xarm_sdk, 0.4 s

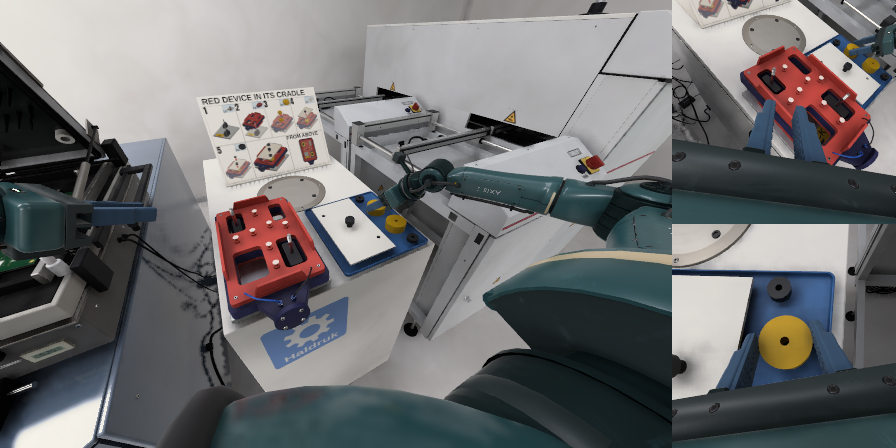R 548 -401 33, 67 21 -72, 30 -95 0, 55. L 468 101 228, 53 -65 -55, -77 -64 1, 20. Base. Head -27 40. Camera 105 -38 426, 68 -34 -65, -45 -89 0
right.set_servo_cartesian([548.3, -401.1, 33.3, 180.0, -44.3, 17.7])
right.set_gripper_position(424)
left.set_servo_cartesian([467.7, 101.4, 227.6, 179.0, -56.6, -49.4])
left.set_gripper_position(153)
base.move(0.0, 0.0, 0.0)
head.move(-26.8, 40.4)

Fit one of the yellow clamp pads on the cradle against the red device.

right.set_servo_cartesian([551.0, -375.2, 92.0, 180.0, -44.4, 20.3])
right.set_gripper_position(349)
left.set_servo_cartesian([467.7, 101.5, 227.6, 179.0, -56.6, -49.4])
base.move(0.1, 0.0, 0.0)
